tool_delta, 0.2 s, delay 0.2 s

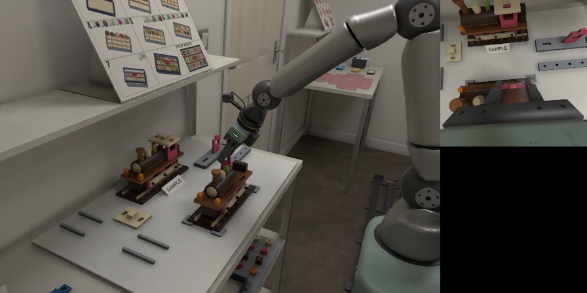R 36 451 905, -42 88 22, 46 0 89, 49. Base. Camera 591, 2 43 90, 100 -4 0

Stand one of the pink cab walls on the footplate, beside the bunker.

R499500502500500500495
